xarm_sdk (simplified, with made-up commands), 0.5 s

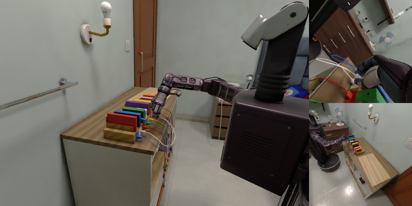R 478 -81 880, 17 27 -95, -45 88 17, 8, tips 12 29 105, 20 48 106, 5 50 105, -9 36 47, -18 35 42. Base. Camera 27 493 1214, 59 -73 -34, -77 -64 3
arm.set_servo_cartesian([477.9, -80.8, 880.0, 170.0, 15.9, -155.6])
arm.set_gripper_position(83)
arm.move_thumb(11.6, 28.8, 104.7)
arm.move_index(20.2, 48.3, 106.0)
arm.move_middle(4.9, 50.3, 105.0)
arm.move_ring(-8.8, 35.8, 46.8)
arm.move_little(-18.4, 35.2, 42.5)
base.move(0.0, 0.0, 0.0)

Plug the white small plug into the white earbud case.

arm.set_servo_cartesian([523.3, -110.6, 866.7, 177.1, 7.4, -162.3])
arm.set_gripper_position(0)
arm.move_thumb(14.7, 47.9, 97.7)
arm.move_index(18.0, 38.2, 102.4)
arm.move_middle(4.8, 43.2, 102.0)
arm.move_ring(-9.0, 36.0, 46.5)
arm.move_little(-18.1, 35.2, 42.4)
